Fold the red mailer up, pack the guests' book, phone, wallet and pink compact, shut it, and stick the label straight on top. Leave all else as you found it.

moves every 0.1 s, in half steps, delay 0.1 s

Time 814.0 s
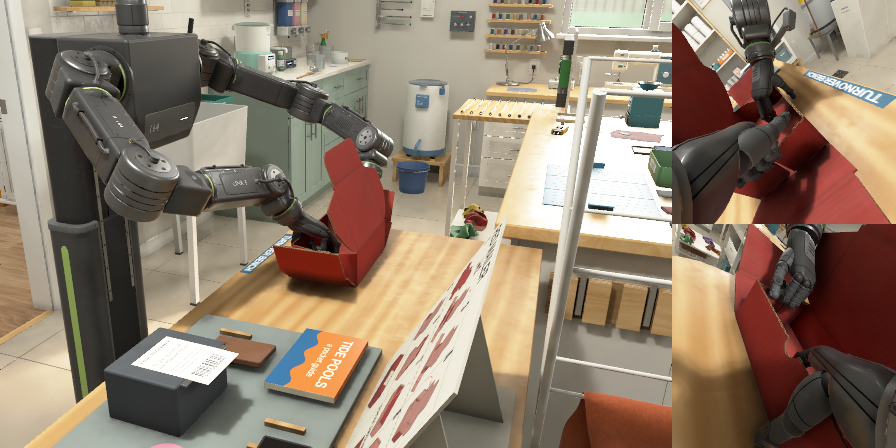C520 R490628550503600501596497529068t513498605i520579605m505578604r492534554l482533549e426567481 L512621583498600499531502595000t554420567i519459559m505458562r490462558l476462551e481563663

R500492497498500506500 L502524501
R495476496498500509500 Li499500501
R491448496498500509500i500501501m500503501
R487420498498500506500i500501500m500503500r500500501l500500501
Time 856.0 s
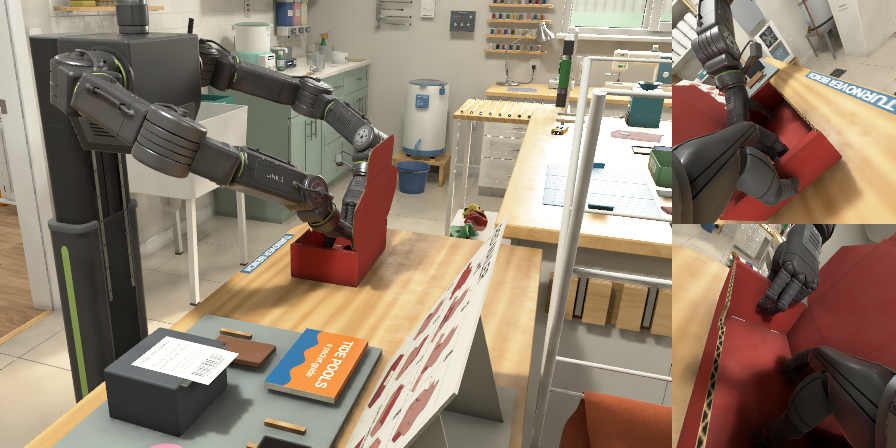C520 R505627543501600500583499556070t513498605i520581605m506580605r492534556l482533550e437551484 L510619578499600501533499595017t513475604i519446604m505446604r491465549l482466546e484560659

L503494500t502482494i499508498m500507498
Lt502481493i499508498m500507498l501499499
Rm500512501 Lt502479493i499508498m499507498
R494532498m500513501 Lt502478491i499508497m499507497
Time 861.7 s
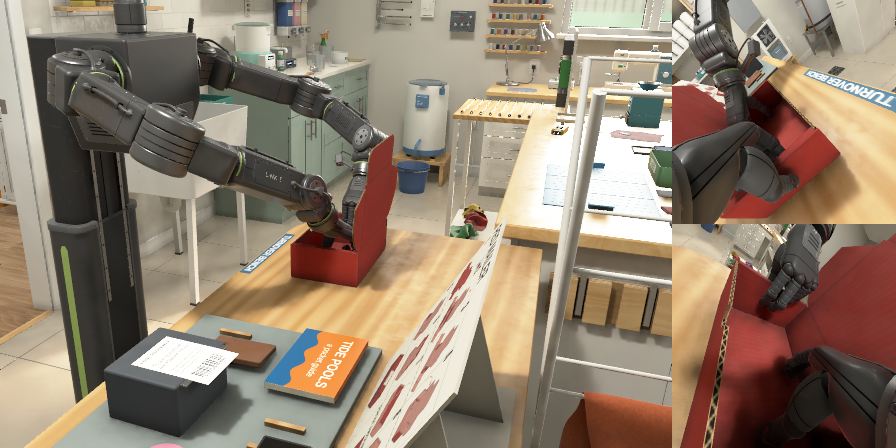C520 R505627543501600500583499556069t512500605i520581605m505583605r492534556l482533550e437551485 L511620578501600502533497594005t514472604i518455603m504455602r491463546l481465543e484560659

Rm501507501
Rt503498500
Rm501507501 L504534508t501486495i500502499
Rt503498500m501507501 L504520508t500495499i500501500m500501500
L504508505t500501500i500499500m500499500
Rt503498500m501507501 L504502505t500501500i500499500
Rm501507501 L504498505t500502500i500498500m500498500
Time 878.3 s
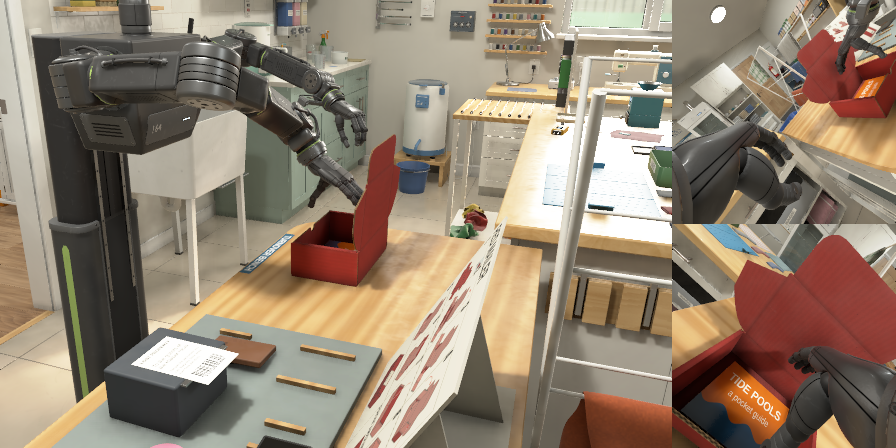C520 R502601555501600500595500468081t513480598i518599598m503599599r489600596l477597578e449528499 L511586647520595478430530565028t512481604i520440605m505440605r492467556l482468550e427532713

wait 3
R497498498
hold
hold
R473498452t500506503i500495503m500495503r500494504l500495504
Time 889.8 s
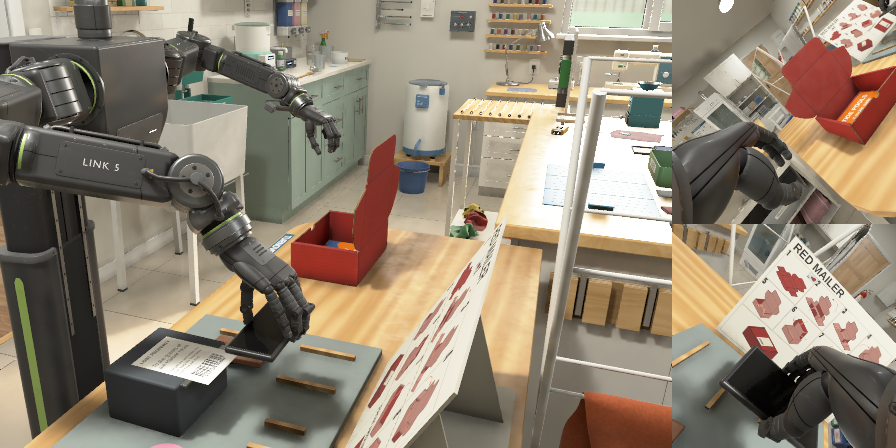C520 R482595427501600500594499465061t513505605i518578607m503578605r490578602l477577591e387535422 L494586627523595482421530554028t512481604i520440605m505440605r492467556l482468550e401533680

R504490635511500498500
R506496636513500500500
R507498635513498500500
R507498635511498498500
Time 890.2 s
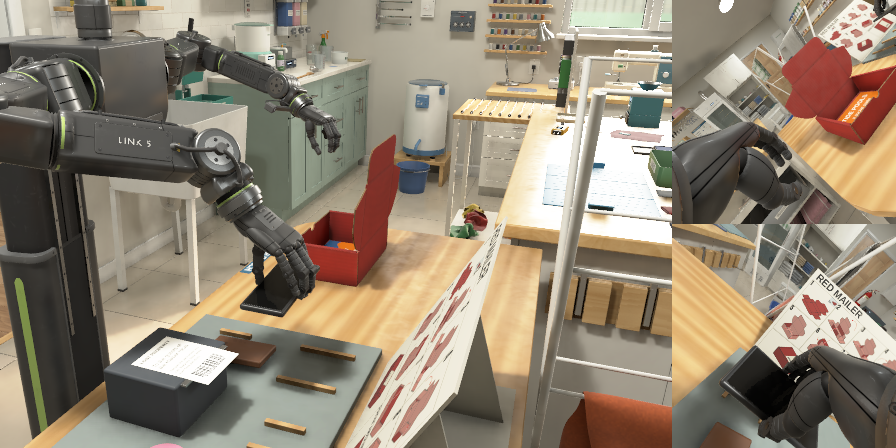C520 R483593452501600506594501465061t513505605i518578607m503578605r490578602l477577591e394532423 L494586627523595482421530554028t512481604i520440605m505440605r492467556l482468550e401533680

R507498635e588482526
R507498635e601480538
R507498635500498500500e610478550
R507500635496498502500e616484562
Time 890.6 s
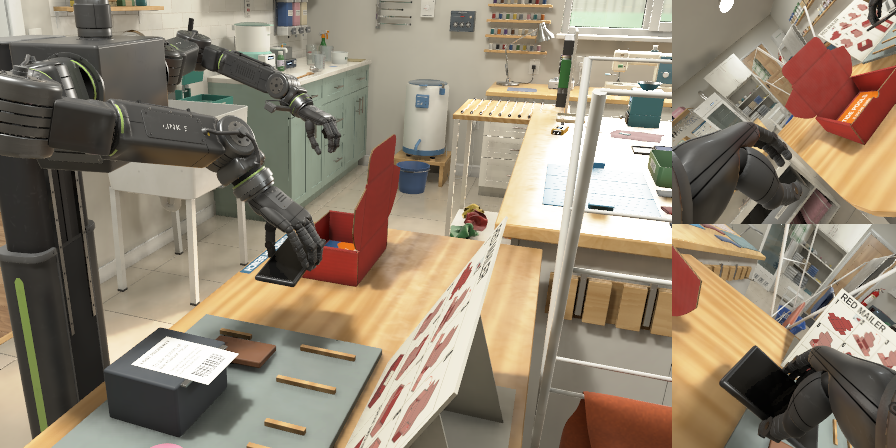C520 R485593476502599510594502465061t513505605i518578607m503578605r490578602l477577591e410530428 L494586627523595482421530554028t512481604i520440605m505440605r492467556l482468550e401532680

R508498636492498501500e623480579
R508498636492498501500e625466603
R510498637492498501500i499490501r500493501e620442630
R512500634492500501500e606442639
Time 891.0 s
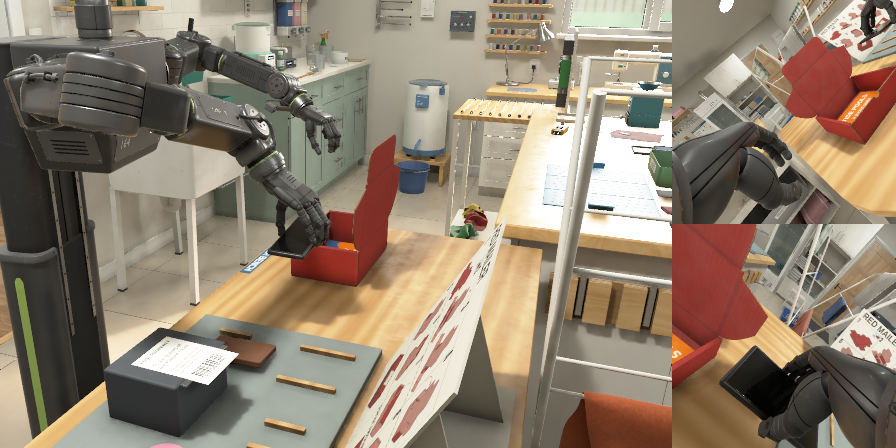C520 R487593504501600505594501466061t513505605i518578607m503578605r490578602l477577591e437522447 L494586627523595482421530554028t512481604i520440605m505440605r492467556l482468550e401533680

R518504630492500501500e590470640
R523510630493500500500r501494500e576500632
R527516628e563518627
R534520625500498500500e551528623
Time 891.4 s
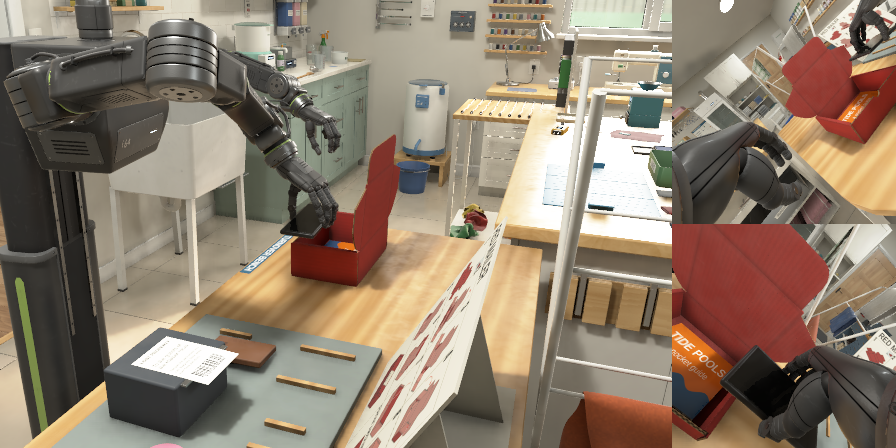C520 R490595525500600500594500466061t513505605i517578607m503578605r489578602l477577591e449519466 L494586627523595481421530554028t512481604i520440605m505440605r492467556l482468550e401533680

R536522619e538532616
R535520611
R529516592
R522512571
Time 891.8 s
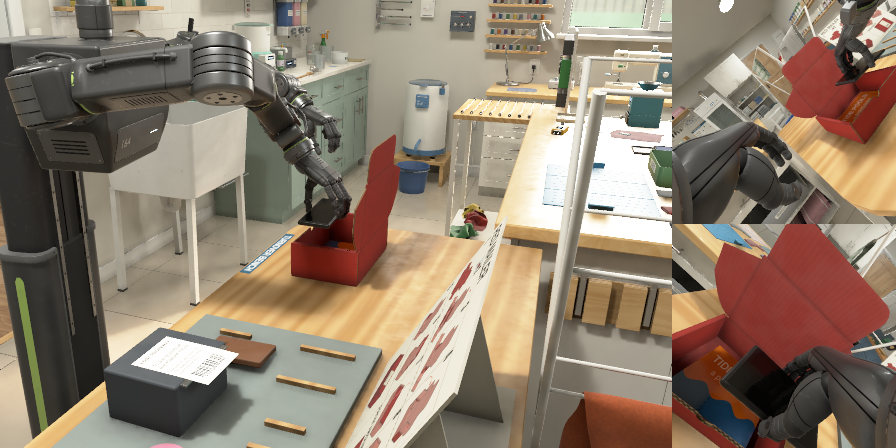C520 R497599548499600500594501466061t513505605i517578607m503578605r489578602l477577591e457524488 L494586627523595481421530554028t512481604i520440605m505440605r492467556l482468550e401533680

R513506540e507532538
Re503522512
R500498500
hold
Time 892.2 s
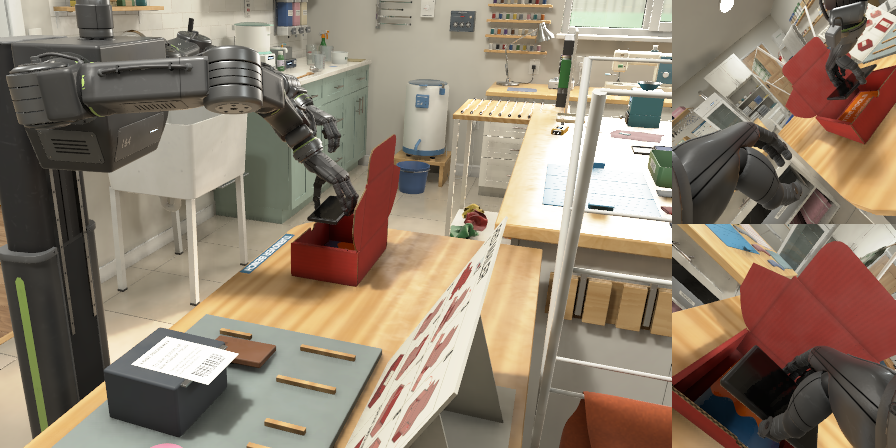C520 R500601558499600500594501467061t513505605i517578607m503578605r489578602l477577591e459529496 L494586627523595481421530554028t512481604i520440605m505440605r492467556l482468550e401532680

hold
hold
hold
R498498496
R499500494
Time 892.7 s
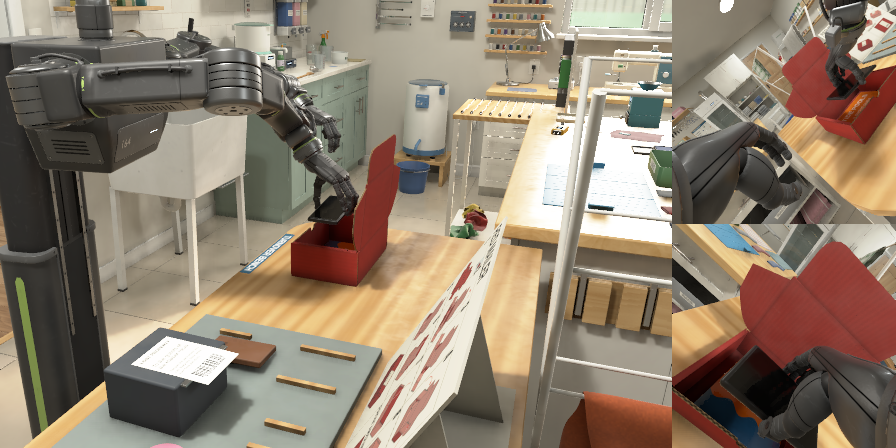C520 R500601558499600500594501467061t513505605i517578607m503578605r489578602l477577591e459529496 L494586627523595481421530554028t512481604i520440605m505440605r492467556l482468550e401533680

hold
R498498496
hold
hold
hold
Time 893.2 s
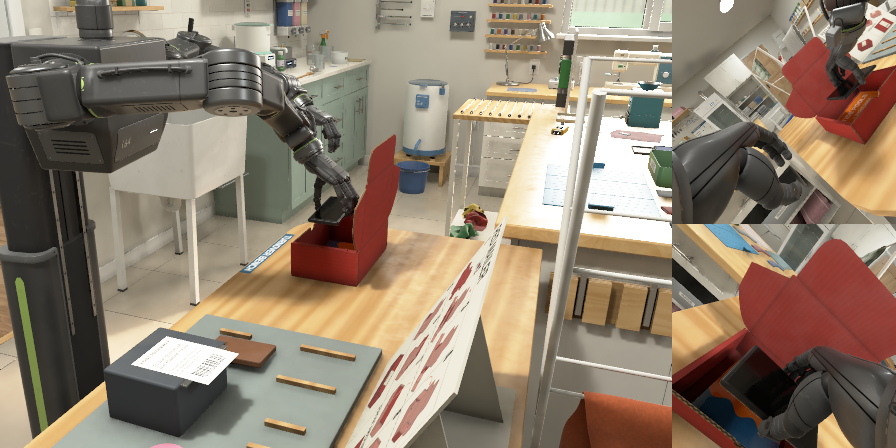C520 R500601557500600500594501467061t513505605i517578607m503578605r489578602l477577591e459529496 L494586627523595481421530554028t512481604i520440605m505440605r492467556l482468550e401533680

R510518493
R523540490e503546500
R523558490e503568500 Le502500501
R516564492e500570503
R506566495e498568506
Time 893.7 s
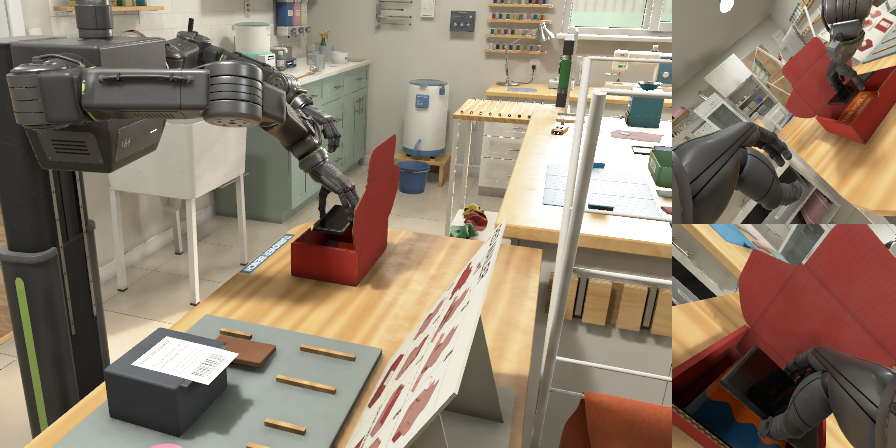C520 R504608556499600500594501467061t513505605i517578607m503578605r489578602l477577591e459539495 L494586627523595481421530554028t512481604i520440605m505440605r492467556l482468550e401533680

R500564497e495570506
R497556498e491566498
R497546498e492554504
R497536498e494540505
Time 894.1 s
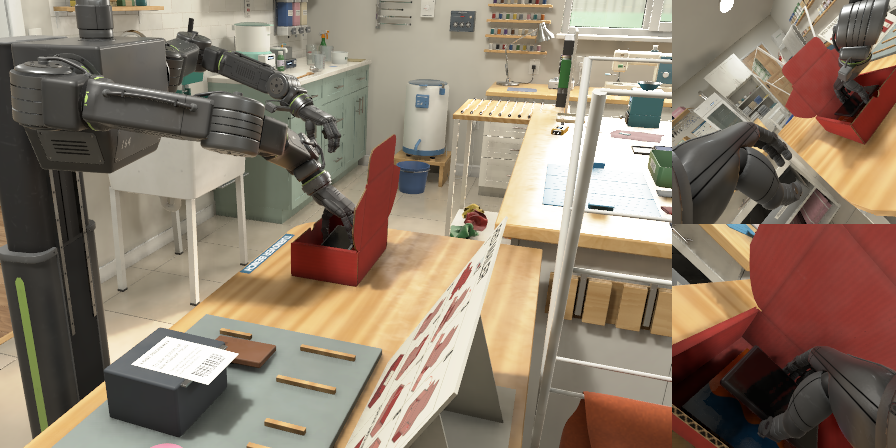C520 R504619555499600500594501467061t513505605i517578607m503578605r489578602l477577591e458548496 L494586627523595481421530554028t512481604i520440605m505440605r492467556l482468550e401533680

R497526498e495530506
R497514498e496522502
Rt498520499i500493501m501492500r500495500e499508504
Rt499507500i500498500m500497500r500498500
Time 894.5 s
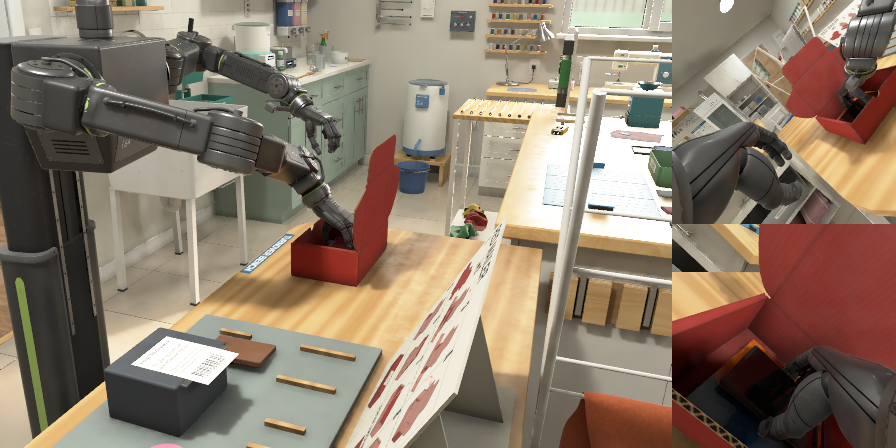C520 R504624555499600500594500467061t513505605i517578607m503578605r489578602l477577591e457554496 L494586627523595481421530554028t512481604i520440605m505440605r492467556l482468550e401533680

Rt500499500i500501500m500501500r500501500
Rm500502500r500502500l500501500
Rt500499500i500502500m500502500r500502500l500502499
Rt500499500i500502500m500503500r500503500l500503499
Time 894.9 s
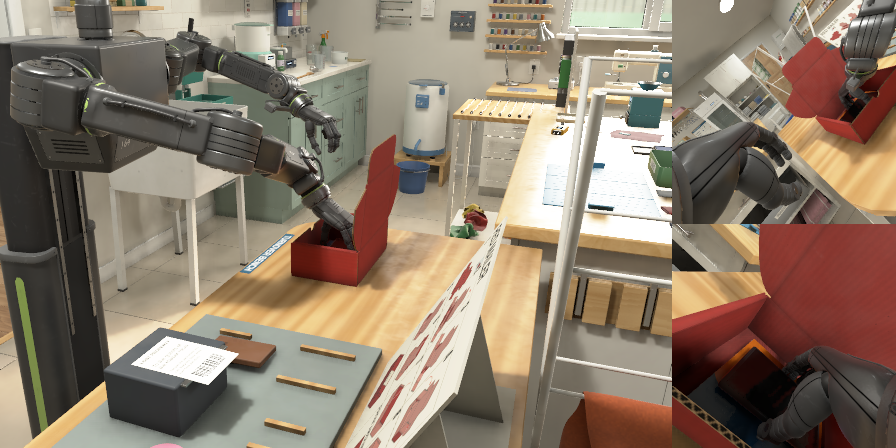C520 R504624555500600500594500467065t513502605i517579607m503579605r489580602l477578591e457554496 L494586627523595481421530554028t512481604i520440605m505440605r492467556l482468550e401533680

Rt500498500i500503499m500503500l500503499
hold
R498496499
R498484499i500503499
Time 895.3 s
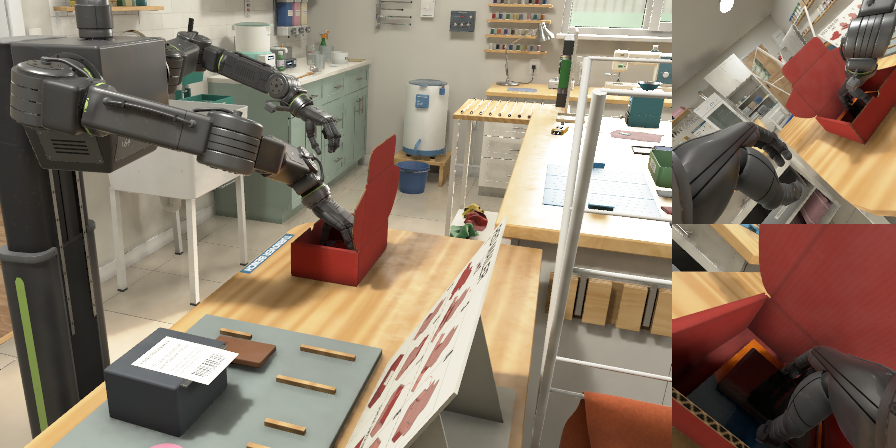C520 R504624555500600500594500467069t513500605i517580607m503582605r489582602l477581589e457554496 L494586627523595481421530554028t512481604i520440605m505440605r492467556l482468550e401533680

R498464499i500504499e505472496
R497438498t500498500i500504499l500501500e512438501
R496416499t500497500i500504499l500503499e511414498
R489400502t500497500e509400504
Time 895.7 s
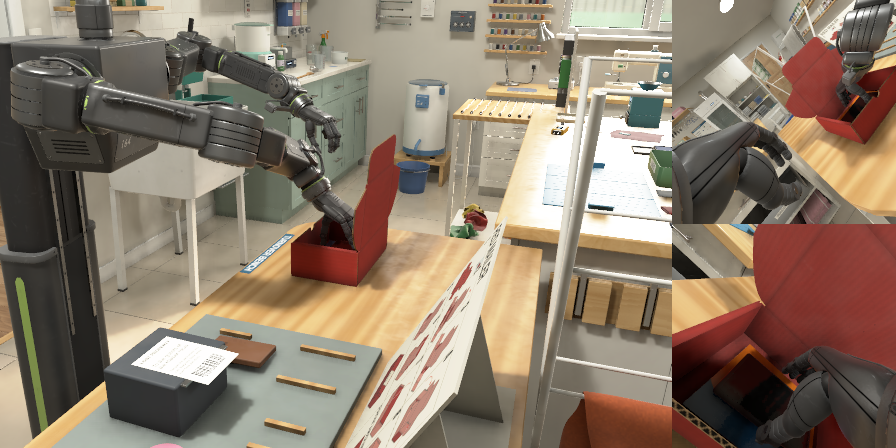C520 R505619555500600500594500467070t513499605i517582606m503583605r489583602l477581589e458549495 L494586627523595481421530554028t512481604i520440605m505440605r492467556l482468550e401533680

R485400504i501501499l500501499e502400504
R486428502i501499499
hold
Ri500502499
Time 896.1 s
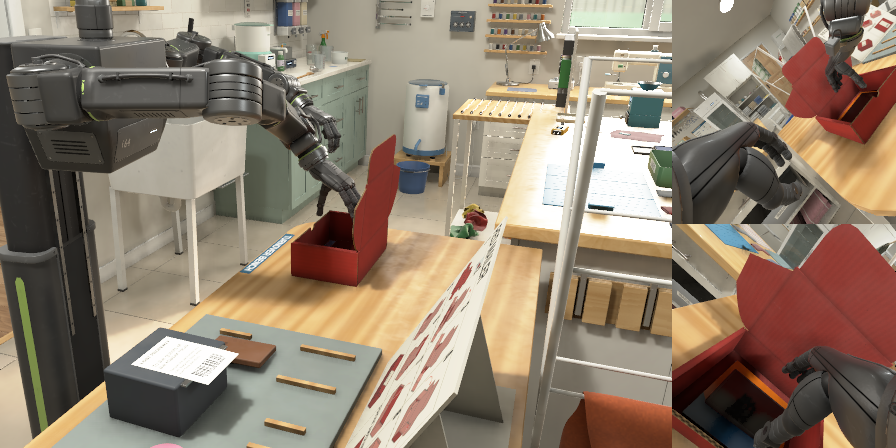C520 R503602556500600500594500467072t513496605i518580607m503583605r489583602l477583588e459531495 L494586627523595481421530554028t512481604i520440605m505440605r492467556l482468550e401534680

Ri500503498
Ri500503498
R492498491498498499500t500495499i500508498m500504500r500505500l499503499
R465496457498480499500e492460454
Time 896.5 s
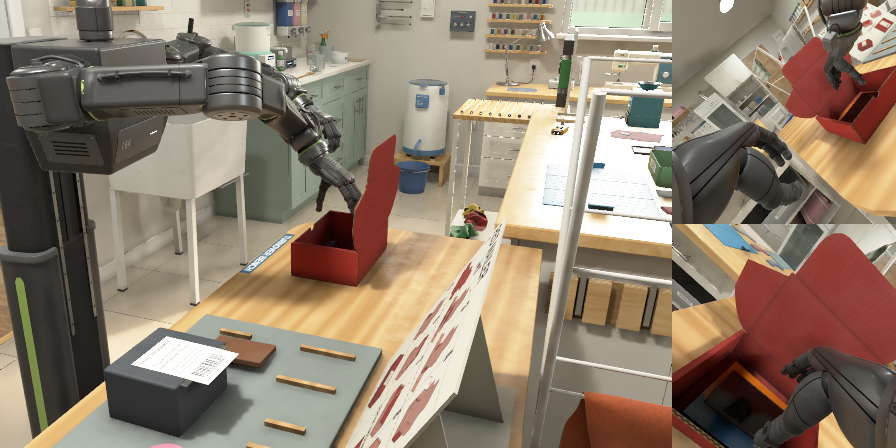C520 R503602556500600500594500467072t513496605i517579607m503583605r489583602l477583588e459531495 L494586627523595481421530554028t512481604i520440605m505440605r492467556l482468550e401534680

R436496415500460500500l500502499e480444400
R416496382500446500500t500499500
R412496370502440501500
R421496369500436503500
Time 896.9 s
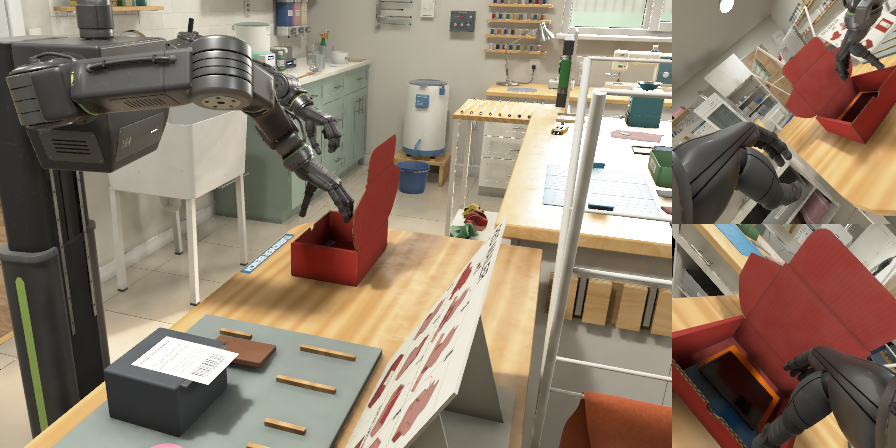C520 R492601541501600500600499491081t512491604i517587605m503586605r489587602l477586587e453522472 L494586627523595481421530554028t512481604i520440605m505440605r492467556l482468550e401533680

R431496371500436503500
R443496373499436502500e384496344
R450496370499436502500e366512355
R451498369499436502500e352522370
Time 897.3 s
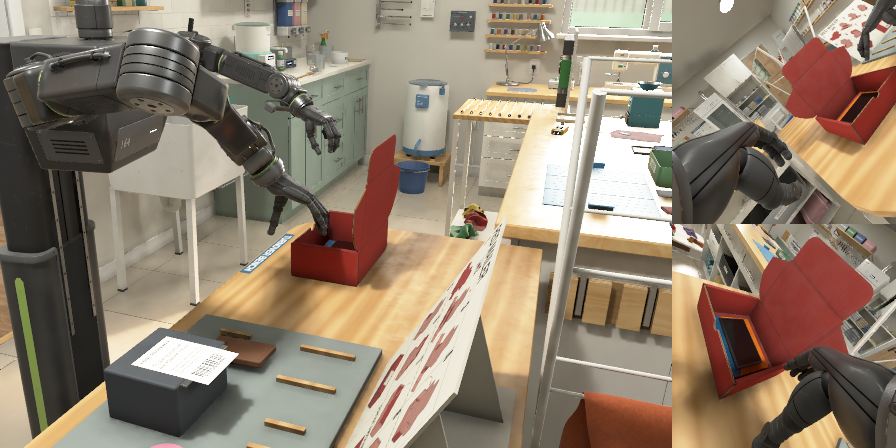C520 R482600521501600500597500526081t512491604i517587605m503586605r489587602l477586587e440521450 L494586627523595481421530554028t512481604i520440605m505440605r492467556l482468550e401533680

R454498368500436503500e350522393
R457496371502438501500e359526422
R463494375500442500500e370538440
R470494373501442498500e379558455
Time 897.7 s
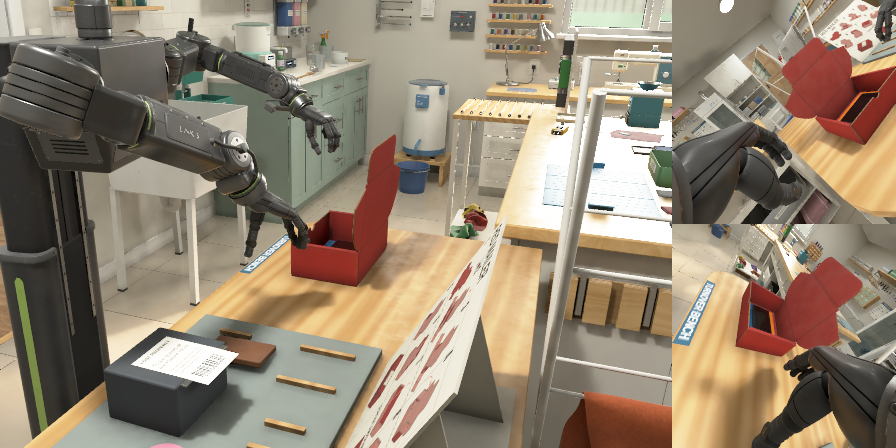C520 R473600494499600499576501565081t512492604i517587605m503586605r489587602l477586587e407527427 L493586627523595481421530554028t512481604i520440605m505440605r492467556l482468550e401533680

R474496361500440500500e404554471
R479496354502440501500
R486496358502442501500
R491496378503452500500
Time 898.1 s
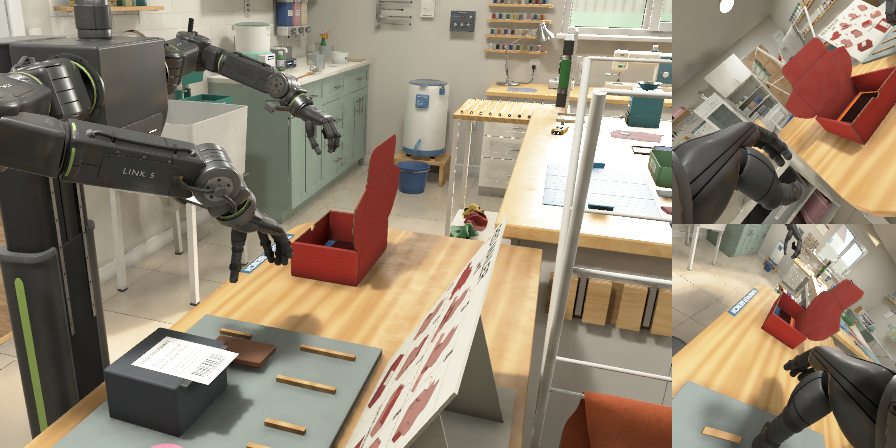C520 R468599470500600499548501588081t512492604i517587605m503587605r489587602l477586587e393535423 L494586627523595481421530554028t512481604i520440605m505440605r492467556l482468550e401533680

R494496404503462500500
R497496440500476500500
R497498470
hold
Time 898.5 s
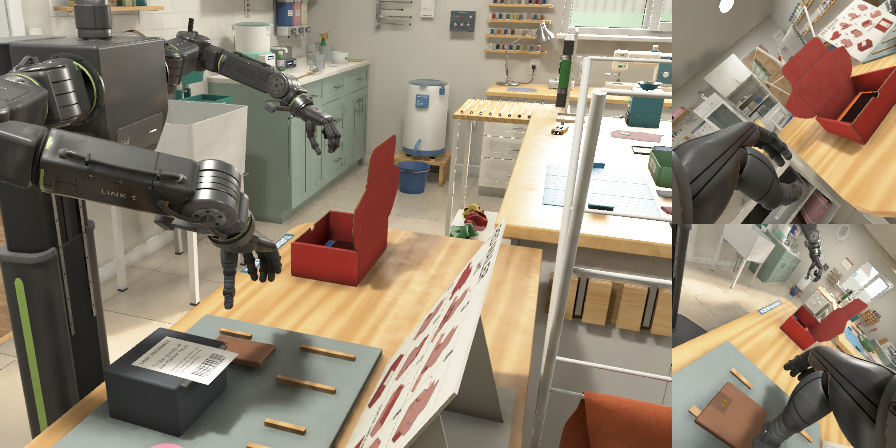C520 R468599454500600501529499596081t512492604i517587605m503587605r489587602l477586587e393535423 L494586627523595481421530554028t512481604i520440605m505440605r492467556l482468550e401533680

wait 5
R499498502
hold
hold
hold
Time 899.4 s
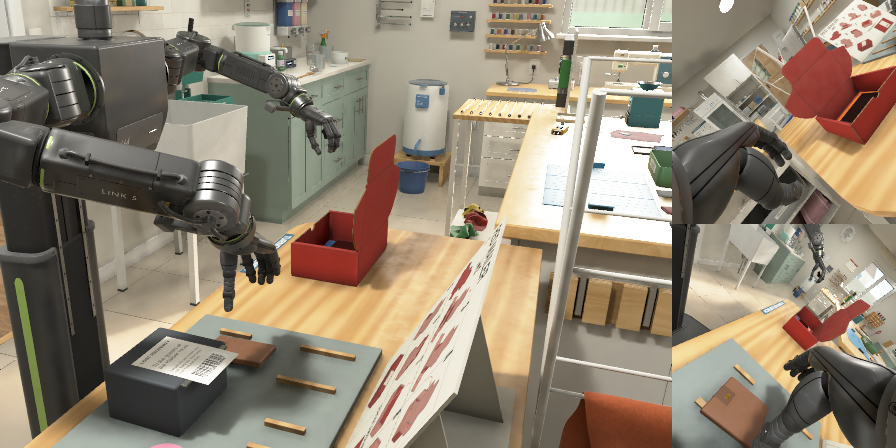C520 R468599453500600500528500596081t512492604i517587605m503587605r489587602l477586587e393535423 L494586627523595481421530554028t512481604i520440605m505440605r492467556l482468550e401533680

R498534499
R498568499
R498590499
R498590499500502500500e531516505
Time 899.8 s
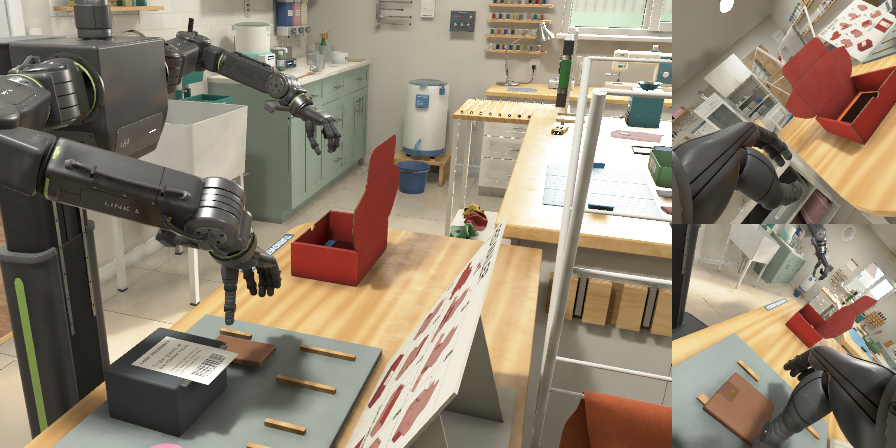C520 R468606453500600500528500596081t513492604i517587605m503587605r489587602l477586587e395537423 L494586627523595481421530554028t512481604i520440605m505440605r492467556l482468550e401533680

R498580499
R497564500
R497548500
R497534500
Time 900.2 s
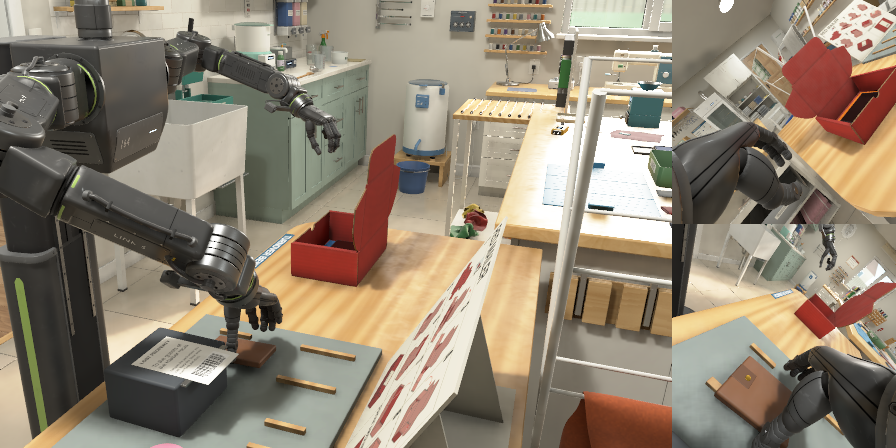C520 R468621453500600500528500596081t513492604i517587605m503587605r489587602l477586587e400540424 L494586627523595482421530554028t512481604i520440605m505440605r492467556l482468550e401533680

R498520499
hold
hold
hold
